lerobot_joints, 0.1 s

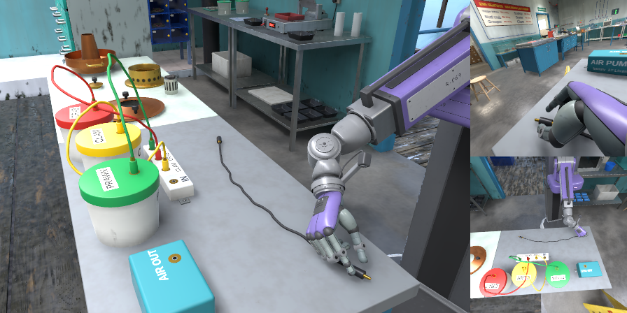R joints 12 64 37 66 -55 -39, 596 76 29, -10 73 -68, 99 13 0, 11, tips 15 26 122, 15 69 123, 6 36 86, -9 31 78, -18 33 70. Torso joints 697. Base. Camera 1084 356 521, -53 -70 -47, -80 60 0
{"j1.pos": 11.7, "j2.pos": 64.5, "j3.pos": 36.7, "j4.pos": 66.3, "j5.pos": -55.2, "j6.pos": -39.3, "grip.pos": 12, "thumb_x.pos": 14.8, "thumb_y.pos": 25.9, "thumb_z.pos": 122.0, "index_x.pos": 15.0, "index_y.pos": 68.8, "index_z.pos": 123.0, "middle_x.pos": 6.1, "middle_y.pos": 36.0, "middle_z.pos": 86.4, "ring_x.pos": -8.6, "ring_y.pos": 31.2, "ring_z.pos": 77.8, "little_x.pos": -18.5, "little_y.pos": 32.6, "little_z.pos": 70.0, "t1.pos": 697.2, "forward.pos": 0.0, "left.pos": 0.0, "turn_left.pos": 0.0}

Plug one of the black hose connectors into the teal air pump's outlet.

{"j1.pos": 11.5, "j2.pos": 63.3, "j3.pos": 43.4, "j4.pos": 66.8, "j5.pos": -54.2, "j6.pos": -40.8, "grip.pos": 7, "thumb_x.pos": 14.8, "thumb_y.pos": 30.4, "thumb_z.pos": 122.0, "index_x.pos": 15.5, "index_y.pos": 63.8, "index_z.pos": 122.5, "middle_x.pos": 6.1, "middle_y.pos": 36.0, "middle_z.pos": 86.5, "ring_x.pos": -8.6, "ring_y.pos": 30.9, "ring_z.pos": 76.7, "little_x.pos": -17.7, "little_y.pos": 32.5, "little_z.pos": 69.9, "t1.pos": 697.2, "forward.pos": 0.0, "left.pos": 0.0, "turn_left.pos": 0.0}
